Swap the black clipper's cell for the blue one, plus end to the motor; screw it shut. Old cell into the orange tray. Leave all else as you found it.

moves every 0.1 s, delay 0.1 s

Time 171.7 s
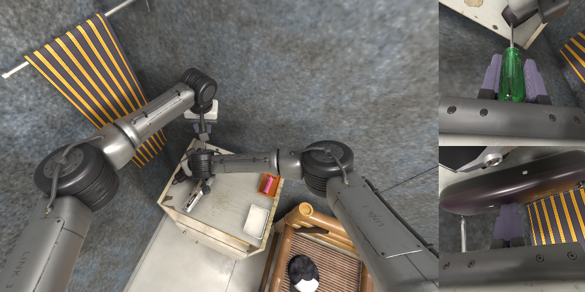C561 R474682338467582548417500444000e562611298 L488645350500600500401500485028e440591284 E490560

L500500499500441501500e499503498
L500500498500441501500
L500501499500445500500e499501500
L500504499500465500500
L500505499
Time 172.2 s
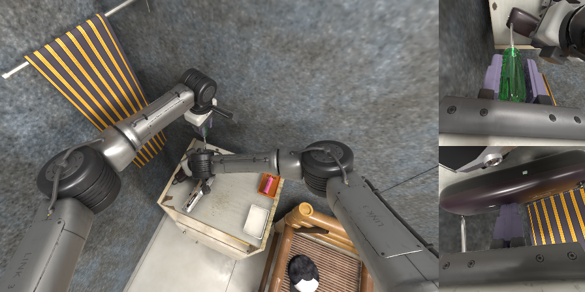C561 R474682338467582548417500444000e562611298 L488646350500600500453500412028e440593284 E490560

L499505499500502500500
L499505499500510500500
L500505499500529500500
L500505500500548500500
L500505500500557500500
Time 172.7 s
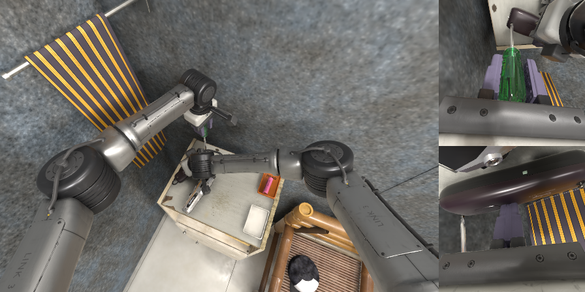C561 R474682338468582548417500444000e562611298 L488646350501600499425500434028e440593284 E490560

L500505499501558500500e501498502
L501505499501559500500e500496501
L501505499501560500500e500496501
L501505499500560500500
L501505499501559500500
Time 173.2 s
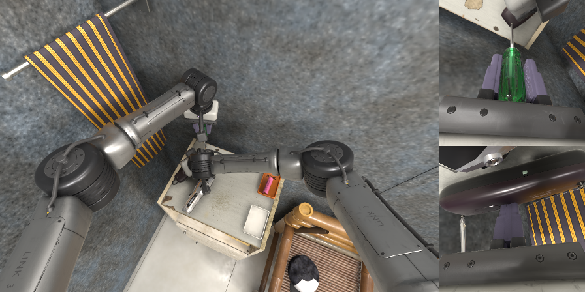C561 R474682338468582548417500444000e562611298 L489646350500600499405501533028e440590285 E490560

L500505498501559500500
L500505498501559500500
L500505499500559500500e500499499
L501505499500559500500e501496500
L500505498501559500500
